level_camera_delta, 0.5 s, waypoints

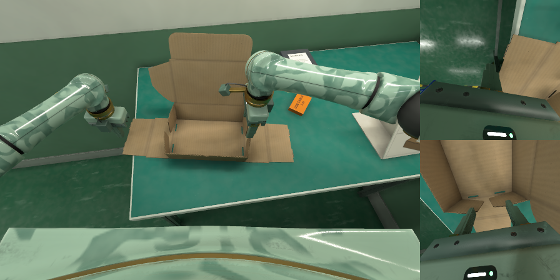R 120 502 342, 0 100 2, -2 -2 100, 67. L -313 580 356, 0 100 -1, 100 0 -5, 0. Base. Camera 594, 0 87 49, 100 0 0

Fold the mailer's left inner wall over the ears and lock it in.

R501507500499500500501 L501507501500500500500 B500500500
